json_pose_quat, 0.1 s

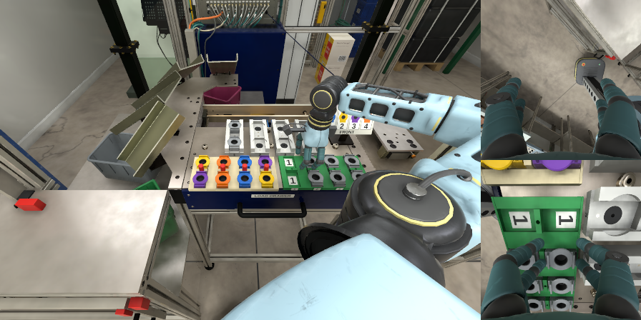R 291 -493 36, 0 0 -100, 75 -66 0, 46, tips 19 -32 131, 19 30 131, -19 32 131, -19 -32 131. L 328 464 448, 0 0 -100, 0 -100 0, 112, tips 19 66 131, 19 -66 131, -19 -66 131, -19 66 131. Base. Head -42 48. Camera 110 -53 505, 50 -45 -74, -67 -74 0
{"right": {"position": [0.291, -0.493, 0.036], "rotation": [0.002, -0.912, -0.411, 0.001], "gripper": 0.046, "thumb": [0.019, -0.032, 0.131], "index": [0.019, 0.030, 0.131], "middle": [-0.019, 0.032, 0.131], "ring": [-0.019, -0.032, 0.131]}, "left": {"position": [0.328, 0.464, 0.448], "rotation": [0.000, -1.000, 0.000, 0.001], "gripper": 0.112, "thumb": [0.019, 0.066, 0.131], "index": [0.019, -0.066, 0.131], "middle": [-0.019, -0.066, 0.131], "ring": [-0.019, 0.066, 0.131]}, "base": [0.000, 0.000, 0.000], "head": [-0.732, 0.839]}

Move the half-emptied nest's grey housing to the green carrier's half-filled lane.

{"right": {"gripper": 0.049, "thumb": [0.019, -0.033, 0.131], "index": [0.019, 0.033, 0.131], "middle": [-0.019, 0.033, 0.131], "ring": [-0.019, -0.033, 0.131]}, "head": [-0.730, 0.838]}
